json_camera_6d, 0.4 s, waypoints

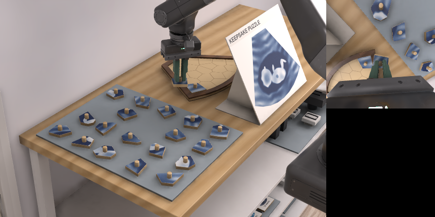R 51 -96 1650, -1 85 53, -95 16 -27, 11. Base. Camera 874, 1 -85 -53
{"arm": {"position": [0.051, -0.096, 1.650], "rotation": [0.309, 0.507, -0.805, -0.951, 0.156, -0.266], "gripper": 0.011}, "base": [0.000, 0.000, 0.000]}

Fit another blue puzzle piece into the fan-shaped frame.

{"arm": {"position": [0.137, -0.158, 1.749], "rotation": [0.225, 0.519, -0.825, -0.974, 0.119, -0.191], "gripper": 0.000}, "base": [0.000, 0.000, 0.000]}
